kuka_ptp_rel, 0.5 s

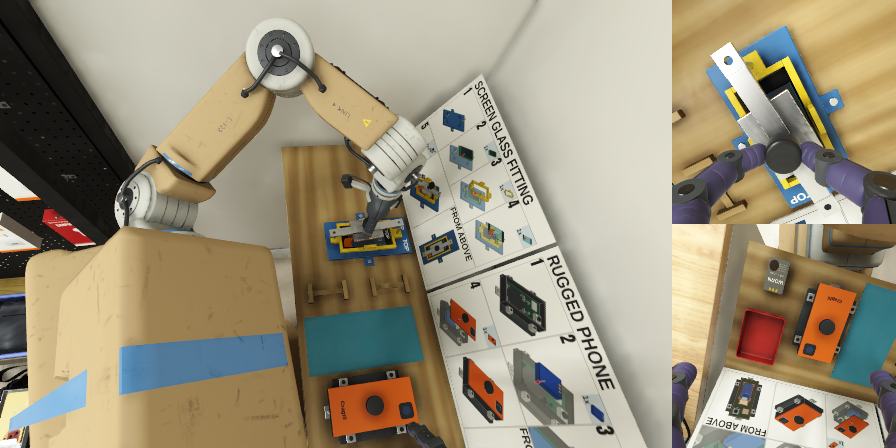R joints 168 21 -117 105 -84 67 70, 276 -211 303, 0 0 -100, 0 100 0, 126, tips 0 -74 146, 0 74 147. L joints 131 21 -125 97 -67 32 33, 420 228 91, -1 0 -100, 62 79 0, 20, tips 0 18 145, 0 -19 146. Torso joints 418. Base. Camera 139 -49 792, 26 38 -89, 93 -36 12

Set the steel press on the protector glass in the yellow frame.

L: PTP_REL {A1 -1.23, A2 -0.98, A3 -0.74, A4 -1.83, A5 1.14, A6 -0.10, A7 -4.17}
L: GRIP(5.9)
